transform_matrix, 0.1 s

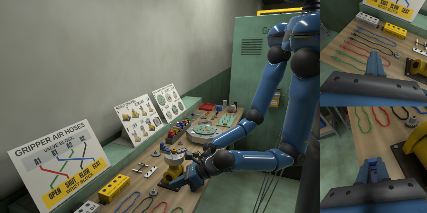R 485 166 831, 30 72 -63, 92 -39 0, 20. L 539 405 999, 82 5 -57, 5 -100 0, 0. Base. Camera 388 1111 1542, 26 -92 -29, -97 -26 -3
right matrix: 0.244 0.921 0.304 0.485 0.578 -0.390 0.716 0.166 0.778 0.001 -0.628 0.831; gripper: 0.020
left matrix: 0.573 0.053 0.818 0.539 0.028 -0.999 0.046 0.405 0.819 -0.003 -0.573 0.999; gripper: 0.000
base: 0.000 0.000 0.000

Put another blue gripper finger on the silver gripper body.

right matrix: 0.244 0.921 0.305 0.486 0.579 -0.390 0.716 0.166 0.778 0.002 -0.628 0.837; gripper: 0.000
